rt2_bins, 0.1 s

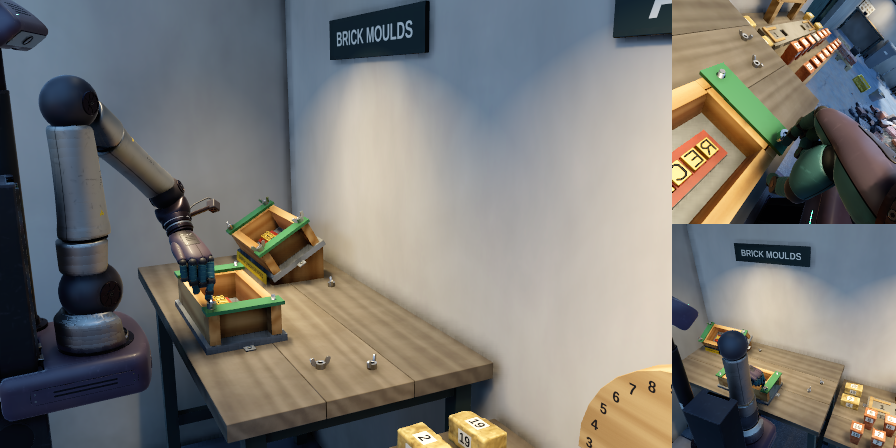R 294 81 122, 0 -1 -100, 19 -98 1, 25, tips 15 20 124, 14 77 125, 7 44 74, -10 40 66, -21 39 59. Base. Camera -68 -1269 575, 45 87 -22, 89 -46 -2

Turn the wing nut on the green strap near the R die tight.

0 132 123 128 128 128 128 197 128 128 128 129 127 128 128 128 128 128 128 128 128 128 128 128 128 128
